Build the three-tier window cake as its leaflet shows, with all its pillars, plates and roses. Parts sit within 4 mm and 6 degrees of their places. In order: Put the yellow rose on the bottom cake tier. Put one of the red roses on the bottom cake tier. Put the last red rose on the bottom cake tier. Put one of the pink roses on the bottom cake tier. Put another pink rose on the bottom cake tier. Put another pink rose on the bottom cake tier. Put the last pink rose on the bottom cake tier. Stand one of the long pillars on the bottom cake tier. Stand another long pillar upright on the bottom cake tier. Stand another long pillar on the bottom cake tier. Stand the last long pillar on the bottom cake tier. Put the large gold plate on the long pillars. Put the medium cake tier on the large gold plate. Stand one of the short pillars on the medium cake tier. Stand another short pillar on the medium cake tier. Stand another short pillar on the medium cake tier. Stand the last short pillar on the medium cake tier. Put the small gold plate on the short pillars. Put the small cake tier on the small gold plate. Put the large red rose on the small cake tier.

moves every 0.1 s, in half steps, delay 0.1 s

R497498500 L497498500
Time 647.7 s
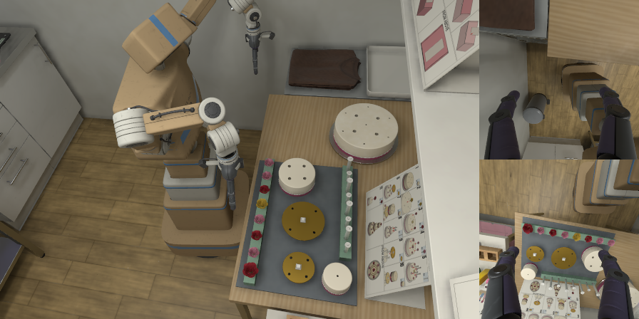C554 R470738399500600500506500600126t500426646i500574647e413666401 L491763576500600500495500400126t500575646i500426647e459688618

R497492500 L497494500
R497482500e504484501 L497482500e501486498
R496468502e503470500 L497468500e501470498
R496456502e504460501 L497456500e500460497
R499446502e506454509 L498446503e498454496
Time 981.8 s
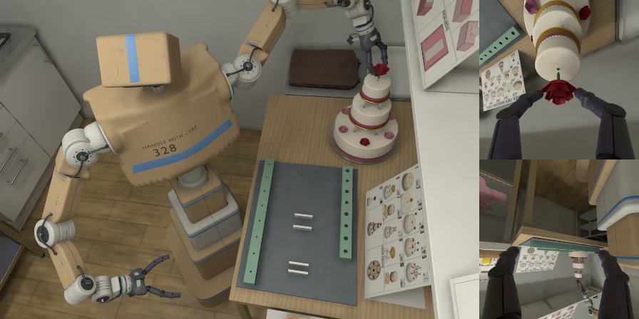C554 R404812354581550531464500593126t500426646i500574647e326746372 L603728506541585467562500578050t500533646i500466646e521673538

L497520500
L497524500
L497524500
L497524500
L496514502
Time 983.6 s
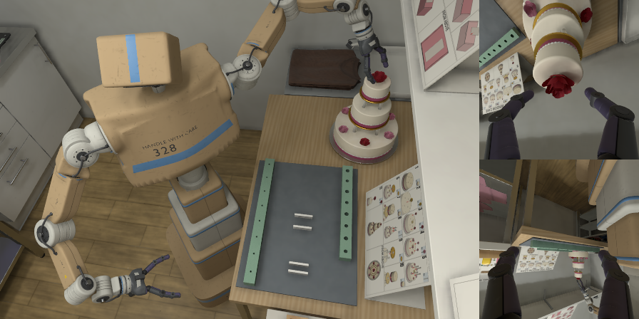C554 R405812354581550531464500593126t500426646i500574647e326746372 L602731508540585466564500577084t500551646i500450647e520674540

L461472546500526500500
L454484551500530500500
L454490551500530500500
L460494547500526500500
L468496536500520500500
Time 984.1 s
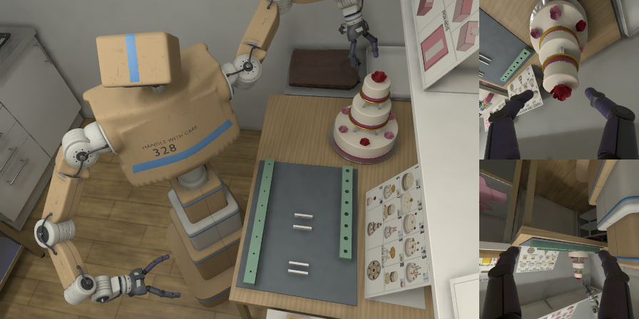C554 R404812354581550531464500593126t500426646i500574647e326746372 L591727520531585458582500558084t500551646i500450647e514668540

L478496523500514500500
L489496512
L495498504
L497498500
hold
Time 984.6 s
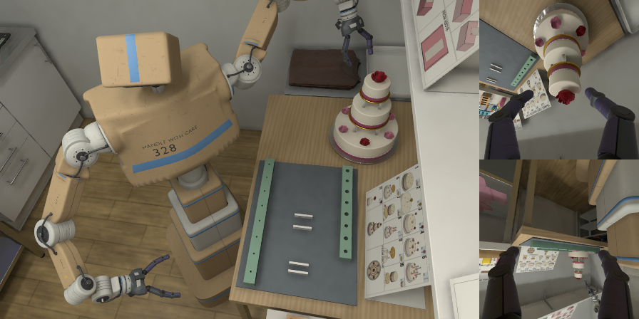C554 R404812354581550531464500593126t500426646i500574647e326746372 L589727523528585456585500553084t500551646i500450647e514667540

hold
hold
hold
hold
hold
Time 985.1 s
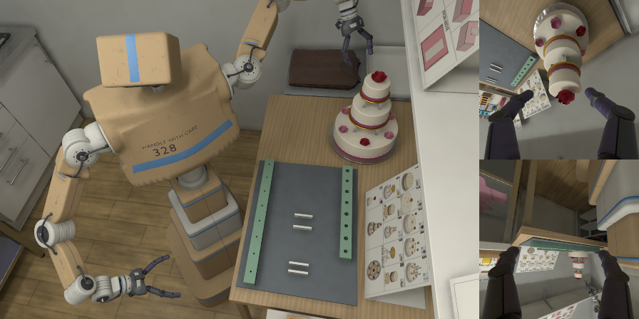C554 R404812354581550531464500593126t500426646i500574647e326746372 L589727523528585456585500553084t500551646i500450647e514667540

hold
hold
hold
hold
hold
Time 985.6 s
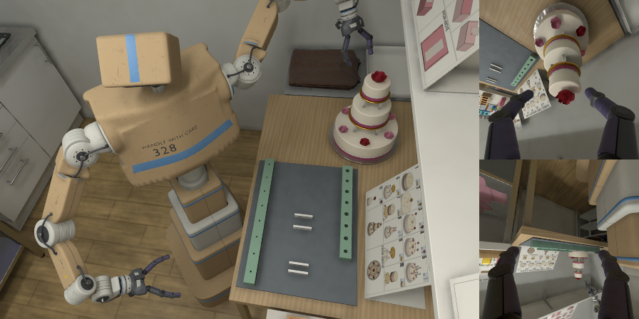C554 R404812354581550531464500593126t500426646i500574647e326746372 L589727523528585456585500553084t500551646i500450647e514667540

done
